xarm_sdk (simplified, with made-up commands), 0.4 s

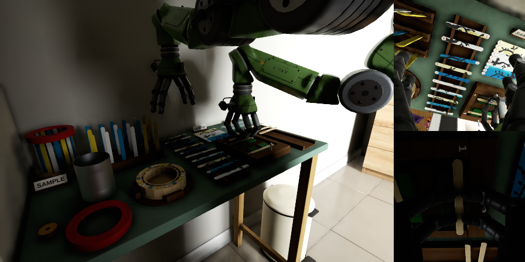R 446 -21 30, -1 0 -100, 100 2 -1, 6, tips 18 -11 130, 18 10 131, -18 10 130, -18 -11 130. L 588 152 147, 0 0 -100, 32 -95 0, 126, tips 18 74 147, 18 -74 147, -18 -74 147, -18 74 147. Base. Camera -18 440 280, 81 -50 -33, -54 -84 -4
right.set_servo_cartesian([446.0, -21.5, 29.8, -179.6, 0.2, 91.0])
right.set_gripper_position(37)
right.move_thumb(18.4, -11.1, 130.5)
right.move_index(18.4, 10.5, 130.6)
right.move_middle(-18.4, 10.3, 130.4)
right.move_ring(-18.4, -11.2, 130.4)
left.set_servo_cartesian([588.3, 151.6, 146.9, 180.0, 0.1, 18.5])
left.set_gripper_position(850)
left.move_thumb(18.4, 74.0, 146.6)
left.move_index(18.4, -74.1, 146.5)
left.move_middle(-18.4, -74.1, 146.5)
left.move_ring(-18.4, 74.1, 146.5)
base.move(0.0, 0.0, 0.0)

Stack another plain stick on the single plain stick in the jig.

right.set_servo_cartesian([446.0, -22.2, 22.1, -179.7, 0.2, 91.0])
right.set_gripper_position(38)
right.move_thumb(18.4, -12.1, 130.4)
right.move_index(18.4, 11.5, 130.6)
right.move_middle(-18.4, 11.3, 130.5)
right.move_ring(-18.4, -12.2, 130.4)
left.set_servo_cartesian([588.2, 151.6, 146.9, 180.0, 0.0, 18.5])
base.move(-0.1, 0.0, 0.0)
